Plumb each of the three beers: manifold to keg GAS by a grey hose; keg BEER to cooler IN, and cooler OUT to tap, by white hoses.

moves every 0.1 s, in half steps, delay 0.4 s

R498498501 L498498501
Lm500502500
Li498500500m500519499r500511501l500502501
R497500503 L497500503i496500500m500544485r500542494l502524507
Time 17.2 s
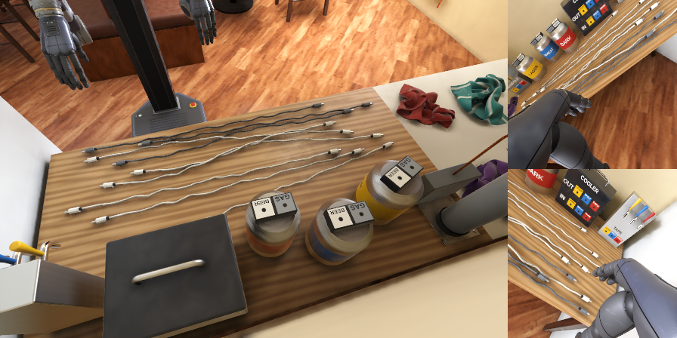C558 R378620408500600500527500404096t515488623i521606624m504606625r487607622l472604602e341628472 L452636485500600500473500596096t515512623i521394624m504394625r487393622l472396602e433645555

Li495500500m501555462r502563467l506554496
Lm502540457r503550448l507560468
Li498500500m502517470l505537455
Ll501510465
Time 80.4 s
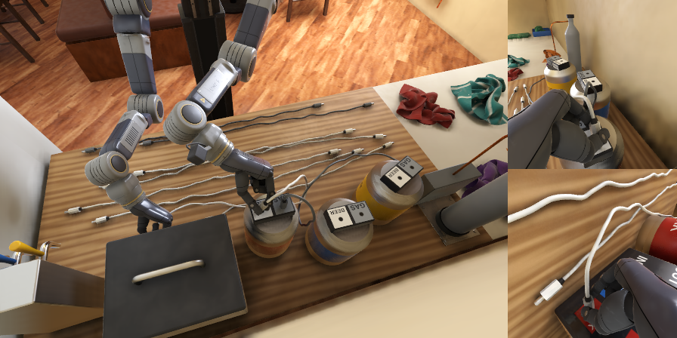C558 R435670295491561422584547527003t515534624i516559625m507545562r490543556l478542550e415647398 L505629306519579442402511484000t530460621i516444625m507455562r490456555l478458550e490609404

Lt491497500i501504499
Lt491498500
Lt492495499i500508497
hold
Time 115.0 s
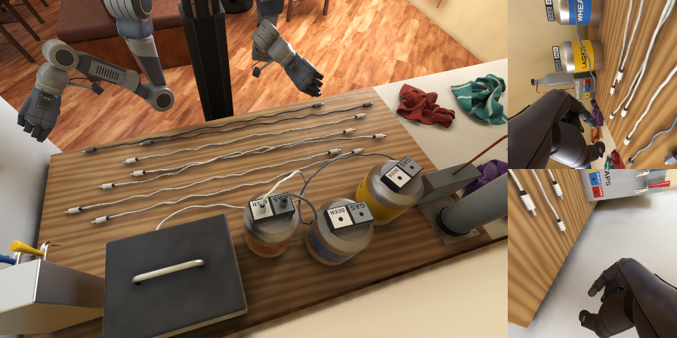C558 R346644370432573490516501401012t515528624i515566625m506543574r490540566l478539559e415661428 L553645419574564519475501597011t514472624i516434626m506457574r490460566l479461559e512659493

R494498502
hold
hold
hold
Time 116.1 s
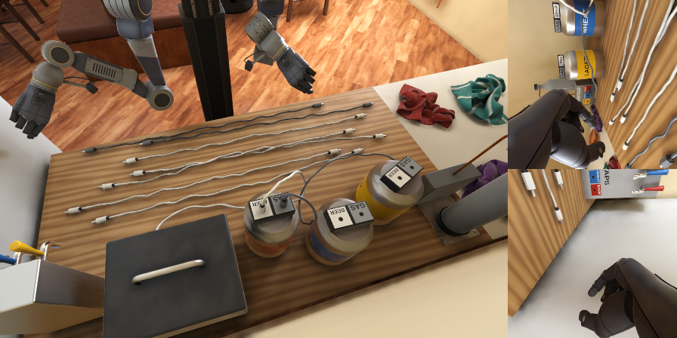C558 R339643372428567483522498402012t515528624i515566625m506543574r490540566l478539559e414661430 L547643419573567515478502597011t514472624i516434626m506457574r490460566l479461559e514660491

B500524500
B500536501
B500546501
B500555501
B501560501
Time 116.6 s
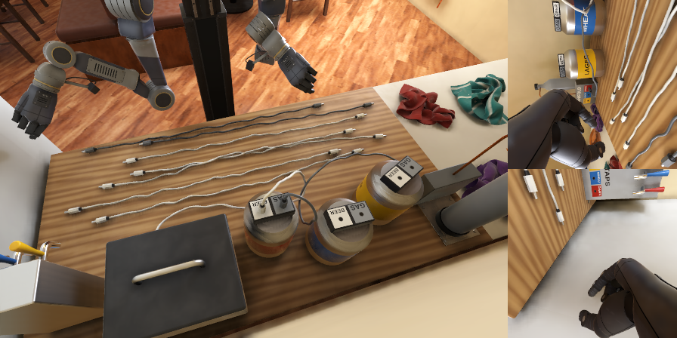C558 R341644372428568483522498402012t515528624i515566625m506543574r490540566l478539559e416661430 L549643419573566515478502597011t514472624i516434626m506457574r490460566l479461559e516660492

L501500502 B501562502
B500562502
B500560501
B500555501
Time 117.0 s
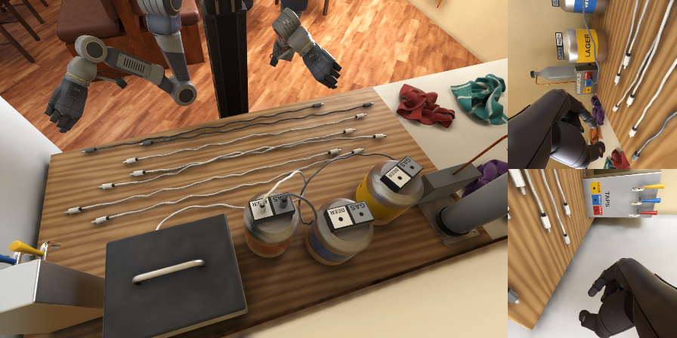C558 R363643378428567482522498403012t515528624i515566625m506543574r490540566l478539559e435662436 L571643426573567516477502597011t514472624i516434626m506457574r490460566l479461559e534660498

B500548501
R496502501500498500500 B500538501
B500527500
B500515500
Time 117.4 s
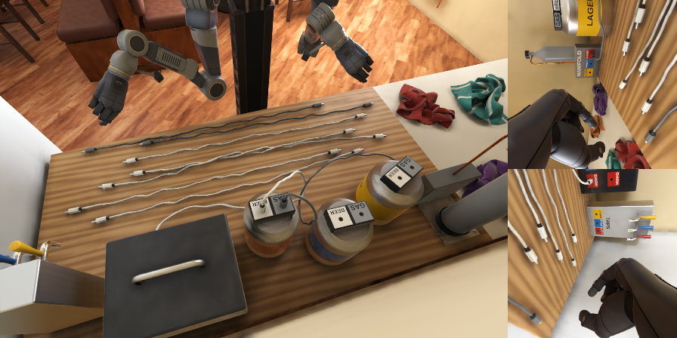C558 R390643385428567482523498403012t515528624i515566625m506543574r490540566l478539559e462661443 L598643434573567516477502597011t514472624i516434626m506457574r490460566l479461559e561660505

hold
hold
hold
hold
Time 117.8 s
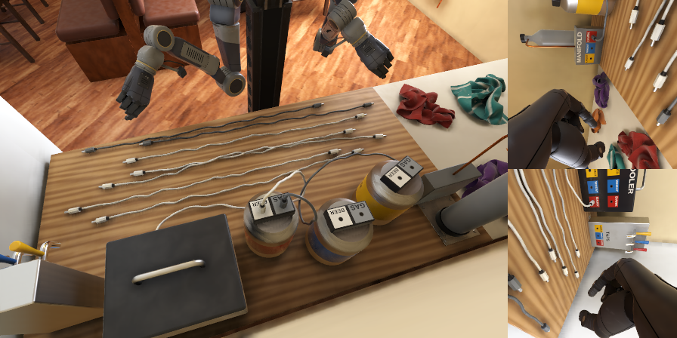C558 R406643390428567481524498403012t515528624i515566625m506543574r490540566l478539559e478661448 L613644438572567516477502597011t514472624i516434626m506457574r490460566l479461559e578660510

R505496502
hold
hold
hold
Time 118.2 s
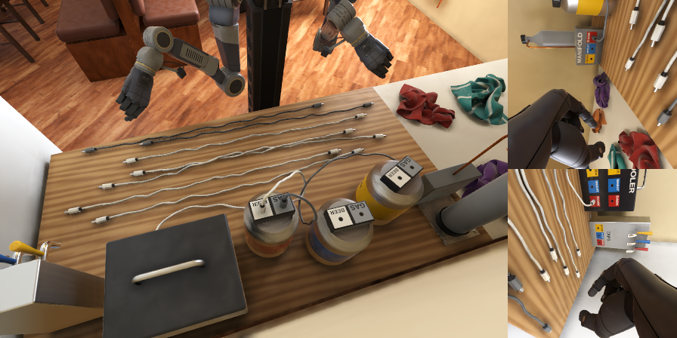C558 R404644389428567481523498403012t515528624i515566625m506543574r490540566l478539559e479661448 L612643438573567516477502597011t514472624i516434626m506457574r490460566l479461559e579660511

R501512504503498503500 L502514499501498497500
R506526504505496507500 L505530496503496497500
R510546505505494507500 L507550495503498497500
R511564506504496505500 L510564498501498497500
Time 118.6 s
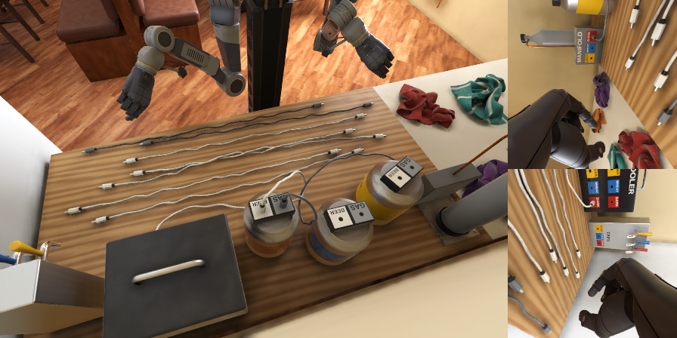C558 R405643389428567481524498403012t515528624i515566625m506543574r490540566l478539559e480661448 L613643438573567516477502597011t514472624i516434626m506457574r490460566l479461559e579660511

R509570507501500502500 L509568505500500500500
R504566505497504497500 L506564509497504503500
R501556502493504494500 L503554507
R501544502493504494500 L500544504497504503500
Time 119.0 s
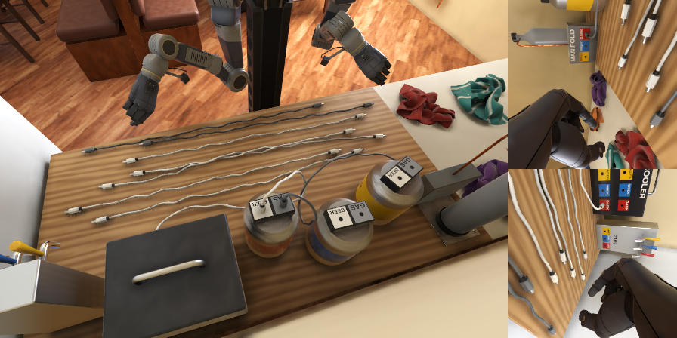C558 R407651390426565481527503404012t515528624i515566625m506543574r490540566l478539559e482662456 L614652437574565519475500597011t514472624i516434626m506457574r490460566l479461559e578658516

R501530502496504495500 L501530502
R501520502 L501520502
hold
hold
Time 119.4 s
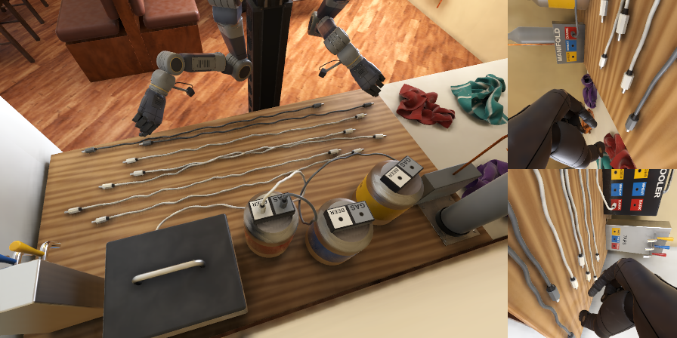C558 R407665390427566482524500403012t515528624i515566625m506543574r490540566l478539559e486662471 L615665438573566517476501597011t514472624i516434626m506457574r490460566l479461559e574652528

R500498500
hold
hold
hold
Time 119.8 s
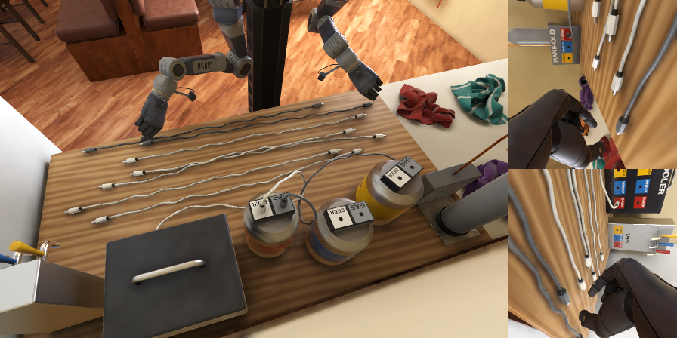C558 R407669391428567482523498403012t515528624i515566625m506543574r490540566l478539559e487661474 L615669438573567516477502597011t514472624i516434626m506457574r490460566l479461559e573650531

R500512500 L499514498498496501500
R497528499500502500500 L498528494498494501500
R497536497 L498536494500494500500
R499538498 L499538496
R500534500 L497534499500498500500
R501526502t500504500i500497500 L498528501t501496500i500505500
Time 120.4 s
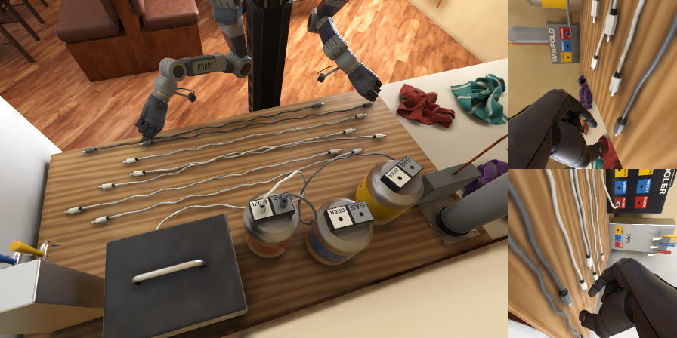C558 R407671390428567482523498403012t515528624i515566625m506543574r490540566l478539559e487661474 L615671438572567517476502597011t514472624i516434626m506457574r490460566l479461559e573651531

R501518502t500505500i500496500 L500520500t501495500i500506500
R501514502 L501514502i500507500
Rt501505500i500496500 L501508502t500496500i501507500
R500506500500500500500t502505500i500496500 Lt501495499i501507498
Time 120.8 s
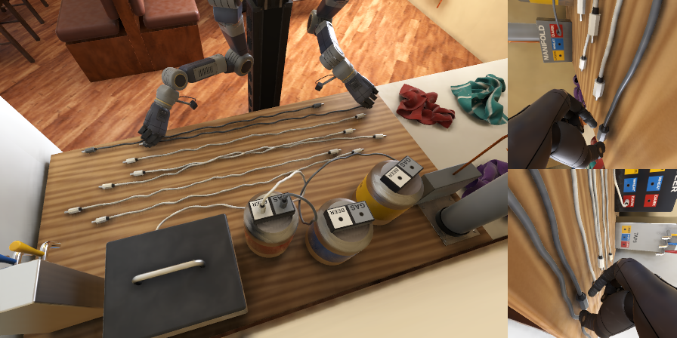C558 R407679390428567483522498402012t515528624i515566625m506543574r490540566l478539559e487661477 L614679437572567519473502596011t514472624i516435626m506457574r490460566l479461559e573651530

R499506498t502505500i500496500 Lt502483494i503518492m500500497r500500497l500500498
Rt503503500i500499500 Lt504472488i506528486
Rt504515496i502487496m500500499r500500499l501500499 Lt505471487i506530485m500500497r500500497l501500497
Rt506527490i505476490m500500497r500500497l501500497 Lt504471487i506530485m500500497r500500497
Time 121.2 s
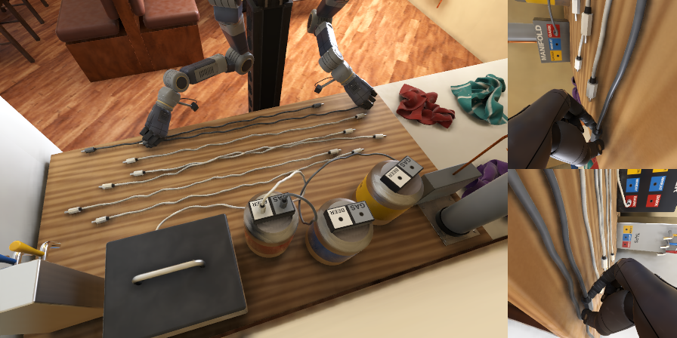C558 R407680390427567483522498402006t512532625i516562625m506544574r490540566l478539559e487660479 L614681437572567518473502596005t514468625i515440627m506457574r490460566l479461559e573651530

R500502500t507534485i506470485 L498500501m500500497r500500497l501499498
R504486500m500500497r500500497 L493486498t504472488m500500497r500500497l500500498
R513468499499500496500i506471486m500500497r500500497l501501498 L488466492501504502500m500500497r500500497l500500498
R520444490492506490500m500500497l501501498 L493446471503514501500t503478492i504524490m500500497l500500498
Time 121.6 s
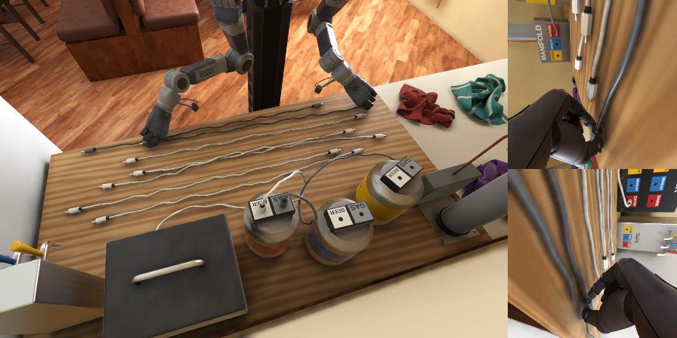C558 R407681390427566483522498402003t512533625i516560625m506544573r490540565l479539559e487660479 L615681437572567518473502596002t515466624i516441626m506457571r490460563l479461557e573651530

R526428479487510484500m500500497r500500497l500500498 L503438447504522500500t503487496i503516494m500500497r500499497l500499498
R530422460485512478500m500500497l500500498 L515442428506526500500t503488496i502515494m500500497l500499498
R530422441484512476500t506532486m500500497r500501497l500500498 L524448413506526500500t503486496i501517494m500500497
R529424431485512478500 L530454407504526500500t503482494i502519493m500499498r500499499l500499499
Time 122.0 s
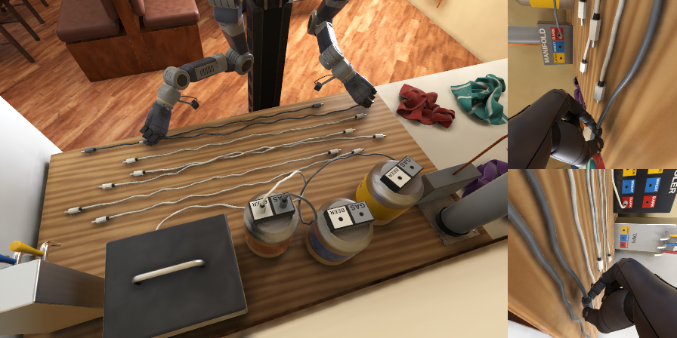C558 R409676390429568482521497402002t512534624i516559625m506544569r490540561l479540555e487660479 L613676435572567517476501597002t514466624i516441626m507456567r490460559l479461554e574652529

R529428426486512480500m500500497r500501498l500501498 L532458406504528500500t503478492i503521491
R529430426487512479500 L532460408504530500500t503475490i504524489r500498499l500499499
R531430426489510478500 L532460408503532501500t504472488i505526487
R533432425490508480500m500501499r500501499l500501499 L532462408503534501500t504469487i506529486
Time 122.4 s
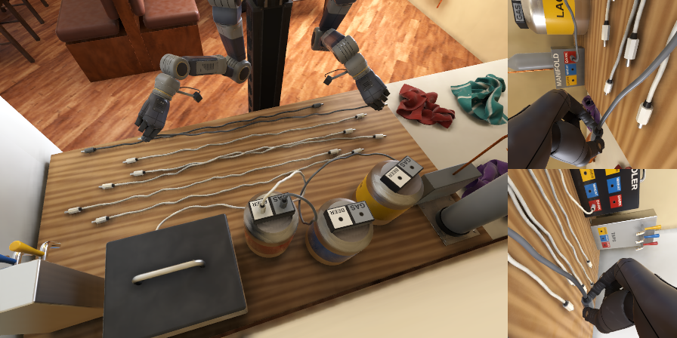C558 R416660379439576480510483402002t512535624i516559625m506544566r490540558l478540553e484662468 L617664417574567506495497600004t515468624i516442626m507456564r490459557l478459552e577659513

R535434426489508483500 L535466409502536499500t504470487
R538434427489510483500 L535470413502536499500
R541432428490508480500r500502499 L534472418501538502500
R544434431492508480500 L531478426501540502500
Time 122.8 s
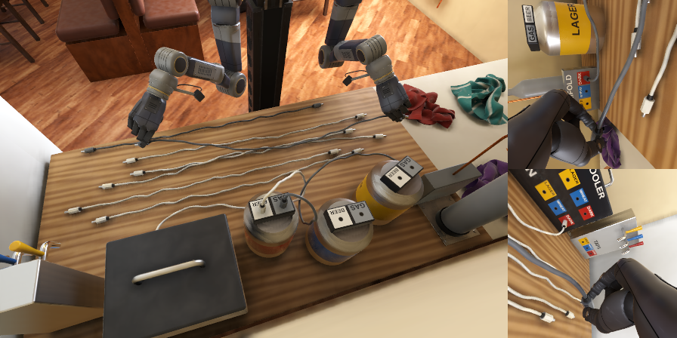C558 R423645362450584478499473404002t512535624i516559625m506544563r490541557l478541551e480661445 L624655395574567491517494598003t516467624i516442625m507455563r490457556l478458551e583663489

R552436435493508481500 L528484435501538502500
R558438441490508480500 L523496450499538503500
R565440447490508480500 L517506467499538503500
R574444458492508480500 L512516487497538503500
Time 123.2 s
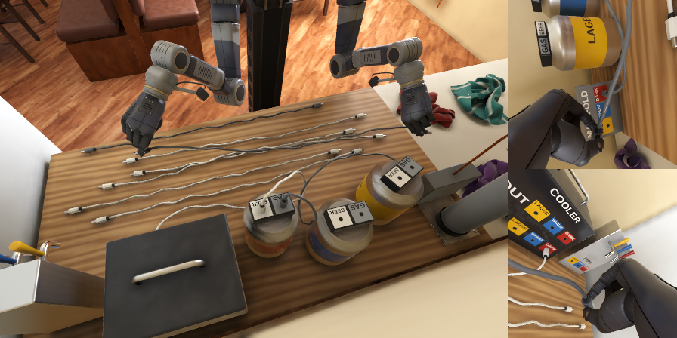C558 R432630345461589475488468406002t512535624i516559625m506545563r490543556l478542551e480653425 L631648375568568472544492589003t516467624i516441626m507455563r490457556l478458551e592659469

R584450469493508477500 L507522502497540503500t502478492i504523490m500499499r499499499
R592458483493508477500 L506524509497540503500t501486495i502515494
R597466496493508477500 L503522507497538503500t501487496i502514495
R601476505493508477500 L504520505497536503500
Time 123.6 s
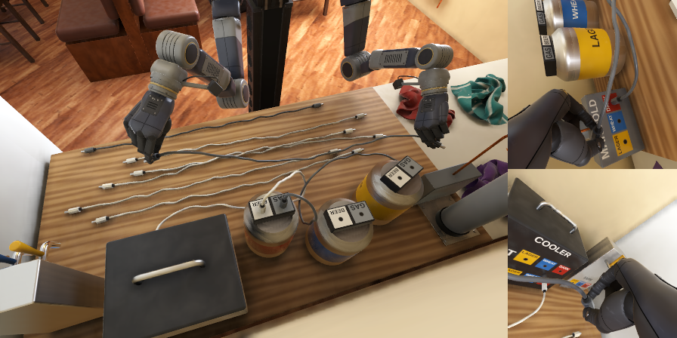C558 R446618331473592471477465409002t511535624i516559625m506545563r490543555l478542551e485643410 L635648364557569454568492573003t516467624i516441626m507455563r490457556l478458551e600654461

R601482510496508478500 L504516500495534504500
R600490514496508478500 L505512496495530504500
R603494515495506476500 L505510491497524503500
R602498514495506476500t509531486 L506510487497516503500
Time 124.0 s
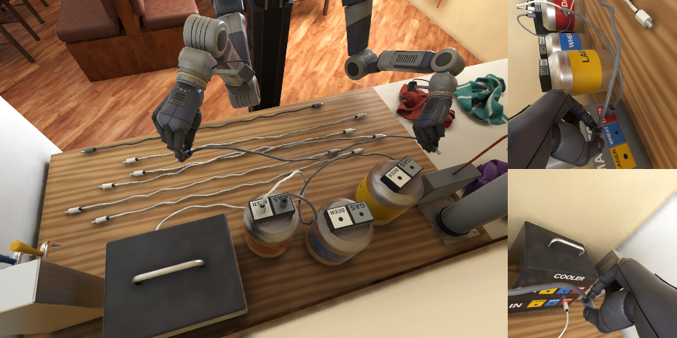C558 R467609328488594468465466413002t511535624i516559625m506545563r490543555l478542551e494636405 L636653364539569439586496550004t516467624i516441626m507454562r490457555l478458551e604653462

R601500510496506478500 L505510485498510501500
R602504503498506477500 L504506488500506500500
R601506495497506475500 L502502493
R601506488497506475500
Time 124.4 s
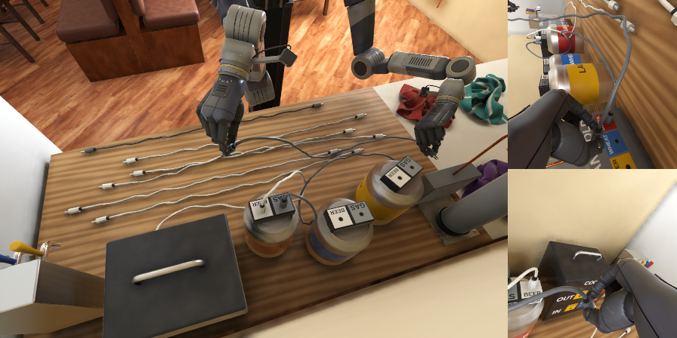C558 R491607331502594465454470416002t511535624i516559625m506545563r490543555l478542551e504635408 L637656362524567430595500532004t516467624i517441626m507454562r490457555l478458551e609650459

R599506483497506475500
R598510476496506474500
R597512473496506474500
R592514466497506471500
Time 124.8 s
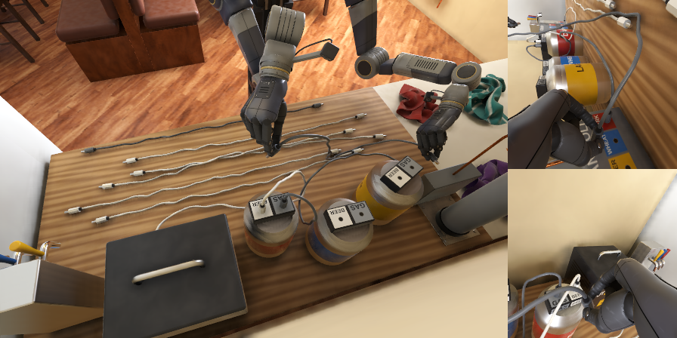C558 R515609330516591462446476420002t512535624i516559625m506545563r490543555l478542551e514634413 L638658360521567429596500528004t516467624i517441626m507454562r490457555l478458551e611648457

R586516462496504469500
R571520461496504469500
R552522462496506474500
R530522460496504480500 L496498501
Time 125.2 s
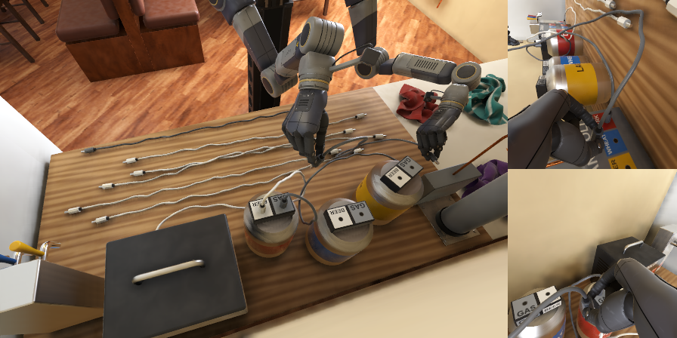C558 R538611324531586459438486423002t512535624i516559625m506545563r490543555l478542551e521631415 L638658360521567429596500528004t516467624i517441626m507454562r490457555l478458551e611648457

R511524463499502486500
R500520472
R497512482
R497504493 Lt502486496m500500501
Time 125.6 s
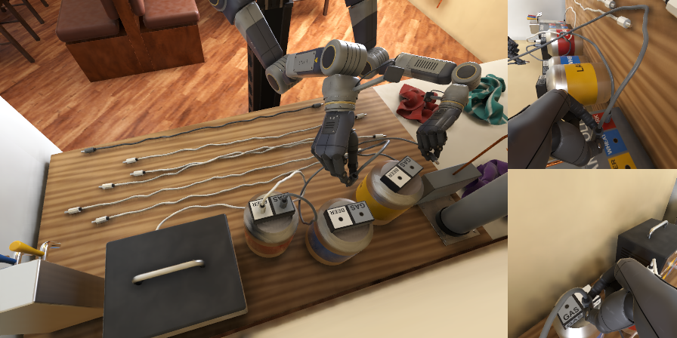C558 R553616315546577456433497425002t512535624i516559625m506545563r490543555l478542551e525628415 L638658360521567429596500528004t516467624i517441626m507454562r490457555l478458551e611648457

hold
hold
hold
hold
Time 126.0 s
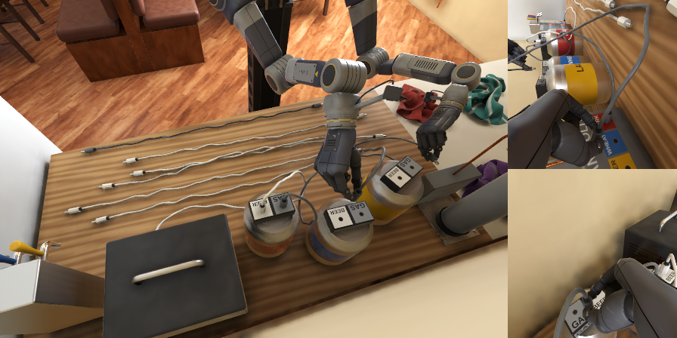C558 R554620309550574455433500426002t512535624i516559625m506545563r490543555l478542551e524627414 L638658360521567429596500528004t516467624i517441626m507454562r490457555l478458551e610648457

hold
R496498501 L496496501
hold
R496498501 L496498501
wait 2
R504498499501500497500 L499508503
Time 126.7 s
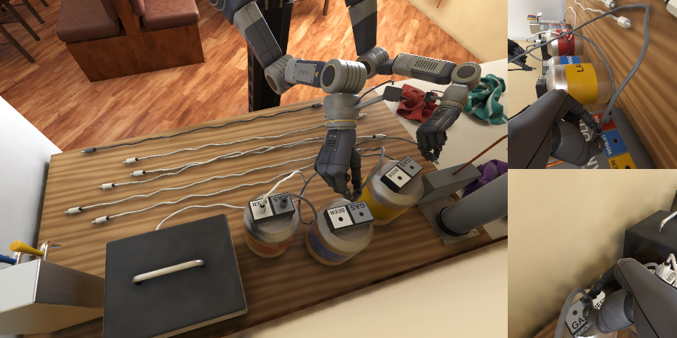C558 R554619309550574455433500426002t512535624i516559625m506545563r490543555l478542551e524627414 L638658360521567429596500528004t516467624i517441626m507454563r490457555l478458551e610648457

R511498496503500497500 L500518506503502501500
R516500492504500494500 L502528506
R522504489504500494500 L503532503503502501500
R519508488505500496500 L502534499504502500500
R515512490503500497500 L502528495
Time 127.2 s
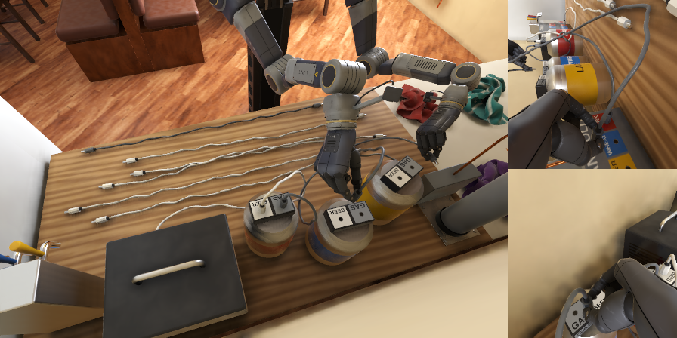C558 R555619309550574456433501426002t512535624i516559625m506545563r490543555l478542551e524626413 L637659360521567429596500528004t516467624i517441626m507454563r490457555l478458551e610648457

R507512491 L501518491
R500512496 L497508488
R497508497 L497502488
R497508499 L498500490
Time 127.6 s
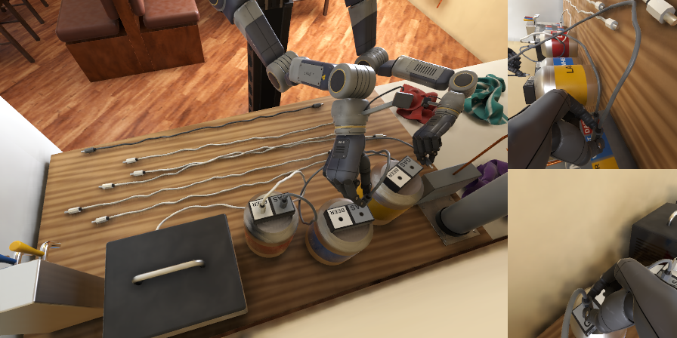C558 R560621307553574458433506426002t512535624i516559625m506545563r490543555l478542551e525622411 L638666360519569430596500526004t516467624i517441626m507454563r490457555l478458551e610648458

hold
hold
hold
hold
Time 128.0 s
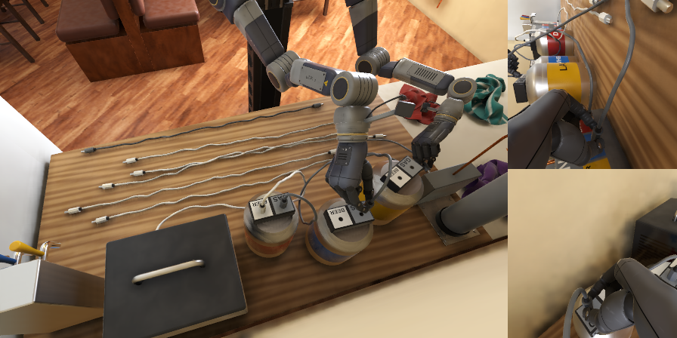C558 R561623305553574458433506426002t512535624i516559625m506545563r490543555l478542551e525622411 L639669358519570431596500526004t516467624i517441626m507454563r490457555l478458551e611647456

R499500503 L498500501
L499502498500502500500
R498502501 L498500494
R498502501 L497498493
R497504499 L497498493
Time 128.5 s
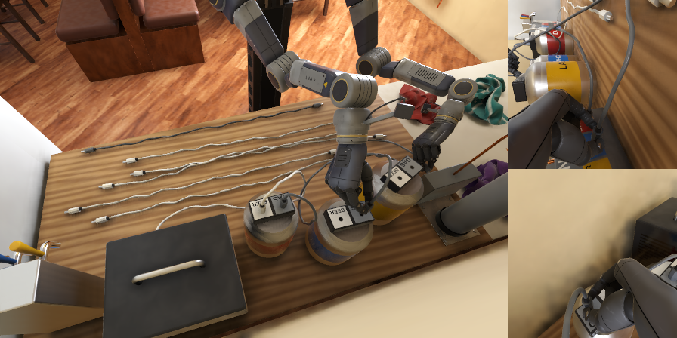C558 R561624305553574458433506426002t512535624i516559625m506545563r490543555l478542551e525622411 L639669357519570431596500526004t516467624i517441626m507454563r490457555l478458551e611647456

R497506499 L497500493
R496504500 L498500494
R496504501 L499498496
R500502500 L497496499
